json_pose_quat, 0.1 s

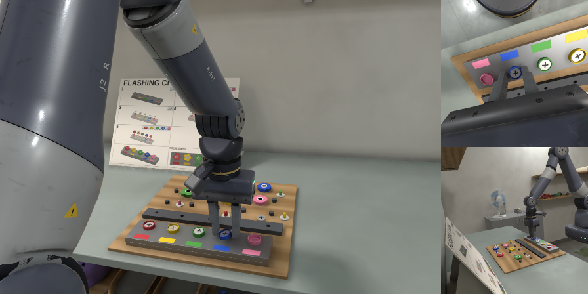R 441 -75 50, 0 0 -100, 0 100 0, 29. Base. Camera -50 -216 417, 90 26 -36, 26 -96 -5
{"arm": {"position": [0.441, -0.075, 0.050], "rotation": [0.002, 0.002, -1.000, 0.001], "gripper": 0.029}, "base": [0.000, 0.000, 0.000]}

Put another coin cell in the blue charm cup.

{"arm": {"position": [0.444, -0.076, 0.055]}}
